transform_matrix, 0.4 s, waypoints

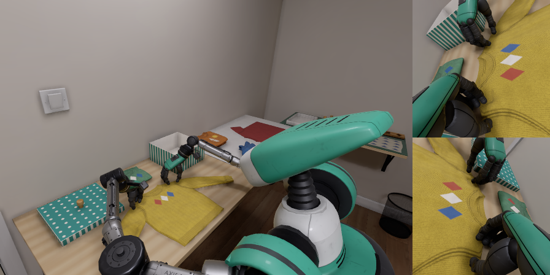R 702 -116 16, 1 1 -100, 47 88 1, 29, tips 14 23 124, 21 68 125, 4 67 125, -12 68 122, -28 70 109. L 702 91 16, 1 -1 -100, -47 88 -1, 27, tips 14 -26 125, 21 -67 126, 4 -68 125, -12 -68 122, -28 -70 109. Base. Camera 52 498 648, 55 -73 -41, -79 -61 5
right matrix: -0.883 0.470 0.007 0.702 0.470 0.883 0.011 -0.116 -0.001 0.014 -1.000 0.016; gripper: 0.029; thumb: 0.014 0.023 0.124; index: 0.021 0.068 0.125; middle: 0.004 0.067 0.125; ring: -0.012 0.068 0.122; little: -0.028 0.070 0.109
left matrix: -0.883 -0.469 0.015 0.702 -0.469 0.883 -0.007 0.091 -0.010 -0.013 -1.000 0.016; gripper: 0.027; thumb: 0.014 -0.026 0.125; index: 0.021 -0.067 0.126; middle: 0.004 -0.068 0.125; ring: -0.012 -0.068 0.122; little: -0.028 -0.070 0.109
base: 0.000 0.000 0.000

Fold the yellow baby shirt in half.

right matrix: -0.883 0.470 0.005 0.705 0.470 0.882 0.012 -0.112 0.001 0.013 -1.000 0.010; gripper: 0.018; thumb: 0.015 0.027 0.124; index: 0.021 0.061 0.125; middle: 0.004 0.060 0.125; ring: -0.012 0.060 0.122; little: -0.028 0.061 0.109
left matrix: -0.877 -0.480 0.008 0.706 -0.480 0.877 -0.013 0.087 -0.001 -0.015 -1.000 0.012; gripper: 0.012; thumb: 0.015 -0.033 0.125; index: 0.021 -0.057 0.125; middle: 0.004 -0.060 0.125; ring: -0.012 -0.060 0.122; little: -0.028 -0.061 0.109
base: 0.000 0.001 0.000
